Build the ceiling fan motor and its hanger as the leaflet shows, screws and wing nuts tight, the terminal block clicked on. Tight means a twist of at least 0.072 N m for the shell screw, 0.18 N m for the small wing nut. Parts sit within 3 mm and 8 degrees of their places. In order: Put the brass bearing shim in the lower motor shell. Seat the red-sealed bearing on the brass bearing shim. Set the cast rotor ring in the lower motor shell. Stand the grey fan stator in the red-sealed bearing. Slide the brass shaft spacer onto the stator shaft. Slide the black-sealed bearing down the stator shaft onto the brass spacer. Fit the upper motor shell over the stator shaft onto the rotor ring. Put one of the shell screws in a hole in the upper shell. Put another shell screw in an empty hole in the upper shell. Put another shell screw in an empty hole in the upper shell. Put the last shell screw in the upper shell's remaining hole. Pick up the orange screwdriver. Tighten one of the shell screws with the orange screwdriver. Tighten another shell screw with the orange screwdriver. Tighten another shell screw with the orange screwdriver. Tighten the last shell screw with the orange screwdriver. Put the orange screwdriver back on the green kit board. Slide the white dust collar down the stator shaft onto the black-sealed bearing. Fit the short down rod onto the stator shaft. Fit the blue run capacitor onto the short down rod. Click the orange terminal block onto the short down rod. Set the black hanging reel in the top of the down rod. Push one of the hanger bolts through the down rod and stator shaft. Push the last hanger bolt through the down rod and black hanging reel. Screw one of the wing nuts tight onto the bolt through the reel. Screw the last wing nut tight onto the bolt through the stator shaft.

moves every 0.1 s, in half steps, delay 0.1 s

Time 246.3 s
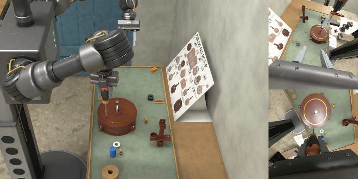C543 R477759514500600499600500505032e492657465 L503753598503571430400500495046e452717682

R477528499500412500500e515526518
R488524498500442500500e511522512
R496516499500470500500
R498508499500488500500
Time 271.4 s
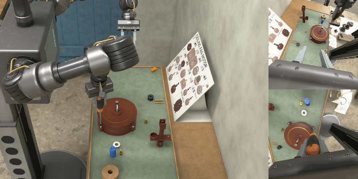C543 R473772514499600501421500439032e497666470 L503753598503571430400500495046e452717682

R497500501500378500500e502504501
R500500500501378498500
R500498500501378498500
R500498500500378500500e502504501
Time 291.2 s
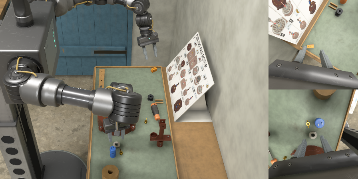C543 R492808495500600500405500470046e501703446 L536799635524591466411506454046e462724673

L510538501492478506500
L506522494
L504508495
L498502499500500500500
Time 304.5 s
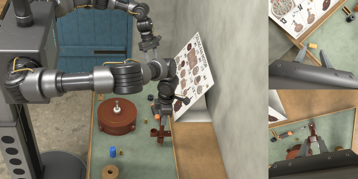C543 R542775499500600500504500400031e501681459 L538806636525590464419499442046e462728672

R467420523
R452416533
R438418541e477438501
R430426547e477442505
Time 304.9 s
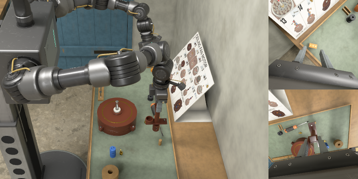C543 R532759505500600500504500400031e497669459 L538806636525590464419499442046e462728672

R425432549500502500500e480450510
R420440552e481456515
R417446555e481460521
R414452558e483464528
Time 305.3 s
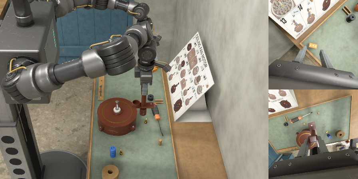C543 R516746516500600500503500400031e493659462 L538806636525590464419499442046e462728672

R413460560e485470533
R413478560e492480539
R416496557e497492543
R431518545e504506541
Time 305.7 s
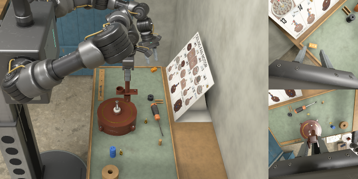C543 R498740529501600500503500400031e491654470 L538806636525590464419499442046e462728672

R449536534
R472536521
R489524507
R496512501
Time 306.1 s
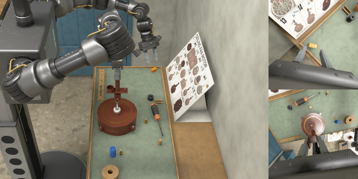C543 R491747534500600500503500400031e493658475 L538806636525590464419499442046e462728672

hold
R498498499
hold
hold
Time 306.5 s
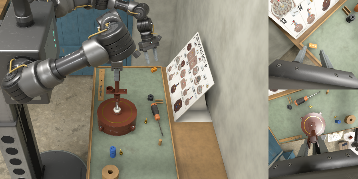C543 R491748534500600500503500400031e493659475 L538806636525590464419499442046e462728672

hold
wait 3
R500500500
R503502499
R503504499
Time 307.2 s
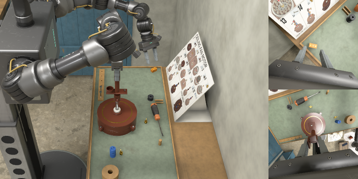C543 R491748534500600500503500400031e493659475 L538806636525590464419499442046e462728672

R503504499502500501500
R501506498
R501508498
R500508500
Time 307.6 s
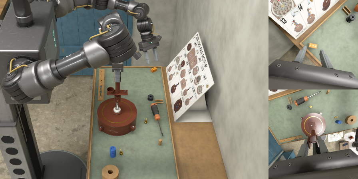C543 R492750534500600501503501400031e494660475 L538806636525590464419499442046e462728672

R499508502
R499508502
R500498500
hold
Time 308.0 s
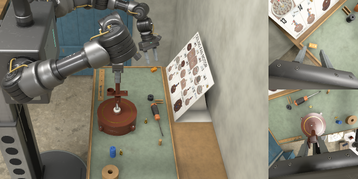C543 R492751534500600500503500400031e494661475 L538806636525590464419499442046e462728672

hold
hold
R498498499
hold
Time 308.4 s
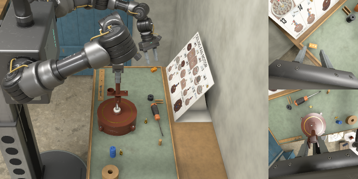C543 R492751534500600501503501400031e494661475 L538806636525590464419499442046e462728672

hold
R500500500
R500504500
R500506500
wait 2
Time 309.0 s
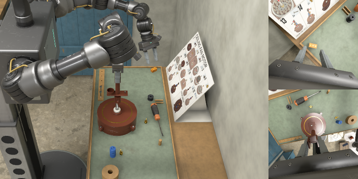C543 R492751534500600501503501400031e494661475 L538806636525590464419499442046e462728672

R500504500
R501504498
hold
hold
R498504499
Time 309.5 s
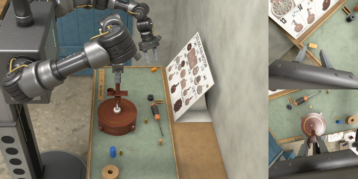C543 R492751534500600501503501400031e494661475 L538806636525590464419499442046e462728672

R496504499
R497504501
R501504503
hold
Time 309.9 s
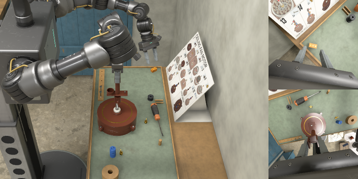C543 R491751534500600501503501400031e494661475 L538806636525590464419499442046e462728672

R501504503
R502504501
R503504499
R503504497
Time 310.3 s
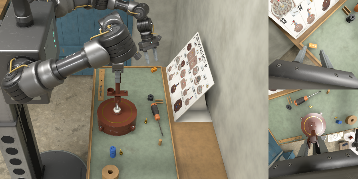C543 R492751534499600500503500400031e494661475 L538806636525590464419499442046e462728672

hold
R501506496
R499504496
R497504495
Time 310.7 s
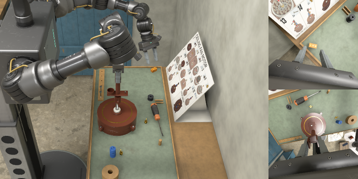C543 R492751534499600501503501400031e494661474 L538806636525590464419499442046e462728672

hold
R499506497
R498506499
R496504499
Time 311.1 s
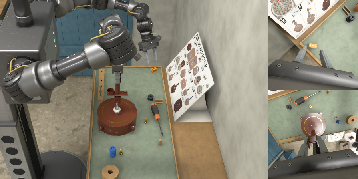C543 R492751533500600501503501400031e494661474 L538806636525590464419499442046e462728672

R496504499
R497504501
R497506501
R497504503
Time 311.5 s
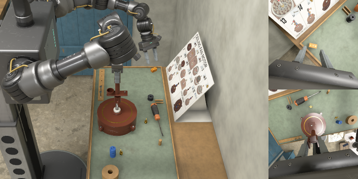C543 R491751534500600501503501400031e494661475 L538806636525590464419499442046e462728672

hold
R499504502
R501504503
R501506503
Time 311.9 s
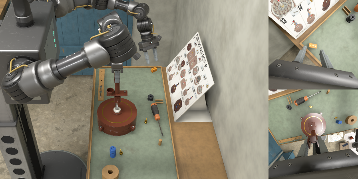C543 R491751534500600500503500400031e494661476 L538806636525590464419499442046e462728672

R503504503
hold
R503504499
R504506499
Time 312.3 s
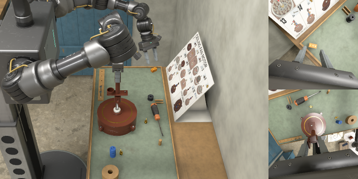C543 R492751534499600500503500400031e494661476 L538806636525590464419499442046e462728672

R504504499
R503504497
R503504497
hold
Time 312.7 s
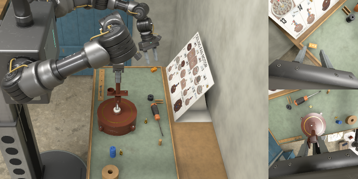C543 R492751534499600500503500400031e494661475 L538806636525590464419499442046e462728672

R503506497
hold
R501504496
R502504494
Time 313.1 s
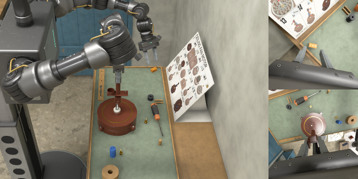C543 R492751534499600501503501400031e494661474 L538806636525590464419499442046e462728672

R502504494
R499506496
R497506495
hold
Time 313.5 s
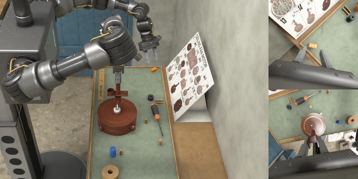C543 R492751533499600502503502400031e494661474 L538806636525590464419499442046e462728672

R499504497
R497504497
hold
hold
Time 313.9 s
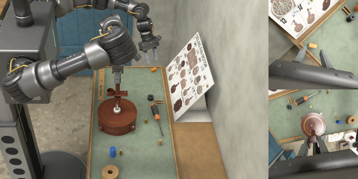C543 R491751533500600502503502400031e494661474 L538806636525590464419499442046e462728672

R497506497
R496506499
R496506501
hold
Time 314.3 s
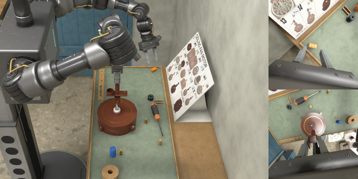C543 R491751533500600501503501400031e494661474 L538806636525590464419499442046e462728672

R497504501
R497504501
R497504503
hold
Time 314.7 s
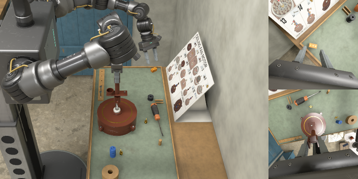C543 R491751534501600501503501400031e494661475 L538806636525590464419499442046e462728672

R497506503
R499506504
R501504503
R501504503
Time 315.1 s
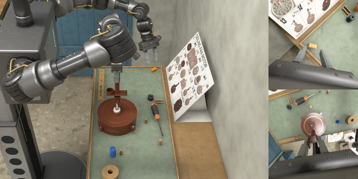C543 R491751534501600500503500400031e494661476 L538806636525590464419499442046e462728672

R501504503
R501506503
R503504503
R502504501
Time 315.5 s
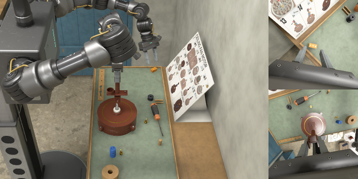C543 R491751535500600500503500400031e494661477 L538806636525590464419499442046e462728672

R502504501
R504506499
R504504499
R504504499
